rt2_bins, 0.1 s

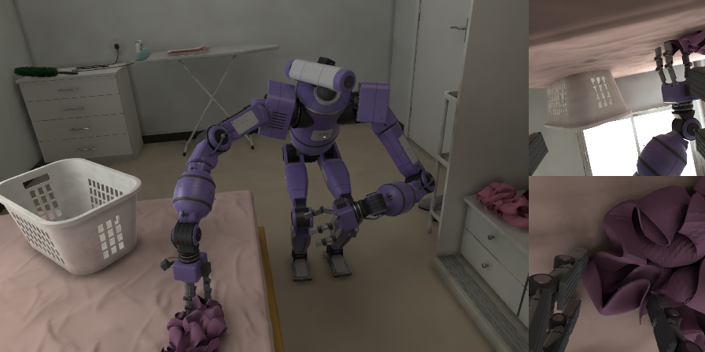R 687 -542 475, 6 -4 -100, 94 -34 7, 66. L 500 -138 587, 0 -97 -26, 100 0 0, 128. Camera 1687 -349 1375, -90 5 -43, 9 99 -7

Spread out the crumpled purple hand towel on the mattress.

0 128 128 129 128 128 128 144 128 128 128 128 128 128 0
